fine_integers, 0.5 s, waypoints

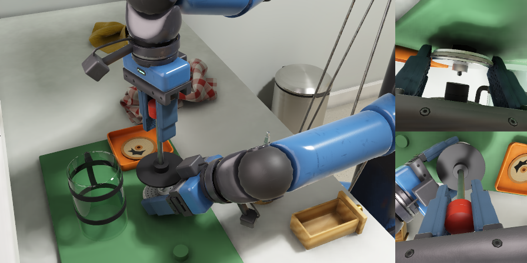R 588 111 173, 0 0 -100, 35 -94 0, 27. L 586 114 32, 45 -65 -61, 82 57 0, 70. Base. Camera 746 624 579, -31 -72 -62, -92 39 1
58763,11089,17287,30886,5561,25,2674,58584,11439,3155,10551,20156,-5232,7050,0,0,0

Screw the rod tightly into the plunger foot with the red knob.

58664,11051,16300,30886,5560,19,1803,58501,11451,2827,10509,20270,-5157,6545,-55,13,1
